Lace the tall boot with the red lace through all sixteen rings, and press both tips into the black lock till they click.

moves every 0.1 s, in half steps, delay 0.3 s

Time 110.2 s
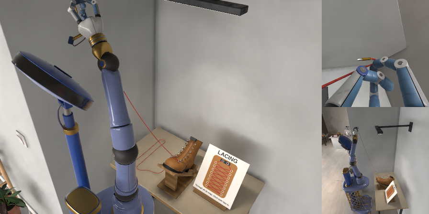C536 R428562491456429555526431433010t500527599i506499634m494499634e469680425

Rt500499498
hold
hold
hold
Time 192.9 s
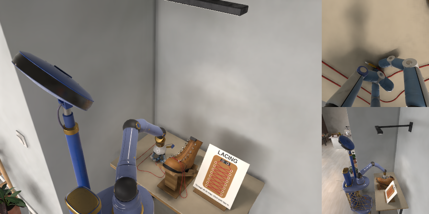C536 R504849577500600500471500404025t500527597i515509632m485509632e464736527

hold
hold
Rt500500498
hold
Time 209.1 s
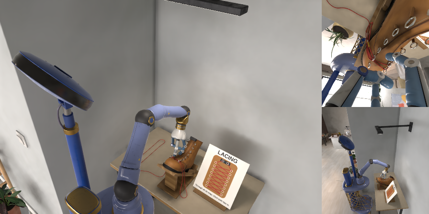C536 R526786532482588457581489443049t500528603i531518646m472516644e484704504

Rt500501500m498501501
Rt500501500m498501501
Ri502501500m498501500
Rm498501501
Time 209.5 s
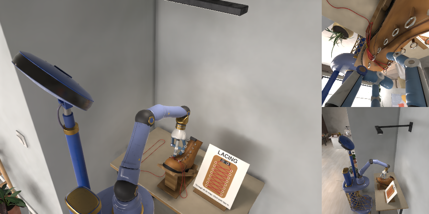C536 R526786532482588457581489443052t500528602i533519647m469518645e484704504

Rt500499500i502501500m498501500
R495498502501500494500t500476521i499499493m499501494
R489496506501500483500t500455531i494496487m505497487
R480494511501498468500i493496487m506497488
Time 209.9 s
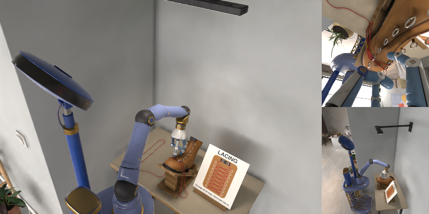C536 R526786532482588457581489443055t500528603i535520647m467519646e484704504

R471492516502496452500t500474512i492496491m508496492
R467496516500494445500t500485503i491495497m509495498
R467504514495492443500t500490500i491495499m509494499e409494498
R471514511488490444500t500499500i490494500m509494500e408514515
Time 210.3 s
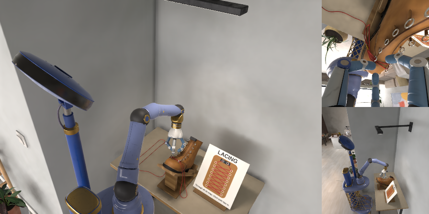C536 R522785534506590458576468443034t500484633i526515633m475515633e473699502

R473524507481488445500i495497500m505497500
R476530505478486446500i495497500m504498500
R477532503477486448500t500503500
R479526502482488457500t500500499i496498498m504498498
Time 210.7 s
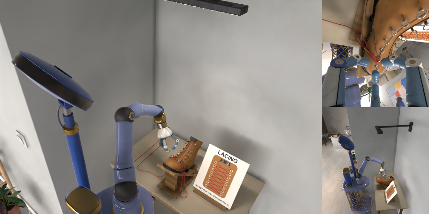C536 R518787536539579452563440451023t500480633i517510633m483509633e455701505

R487518501487492470500t500501500i499500500m501500500
R494512499490496482500
R498506499495498491500
hold
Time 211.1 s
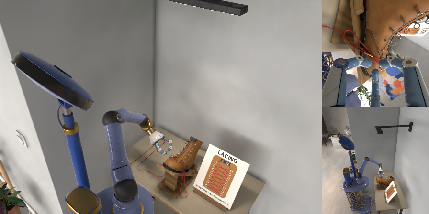C536 R514793536565555447543416466017t500482632i514508632m486508632e440712511

hold
Rt500505503
Rt500504504
Rt500509497
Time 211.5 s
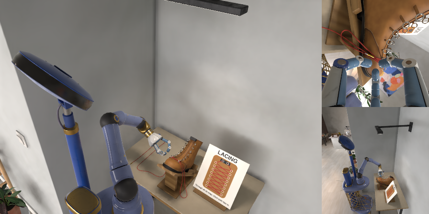C536 R514793536566553447541415467017t500483633i514509633m486509633e438714512

Rt500510495
Rt500510495
Rt500510494
Rt500509494
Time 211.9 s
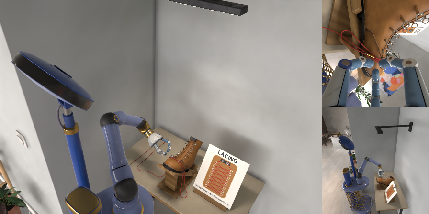C536 R514793536566553447541415467012t500491632i514509633m486509633e439714512

Rt500509494
Rt500509493
Rt500509493
Rt500508493
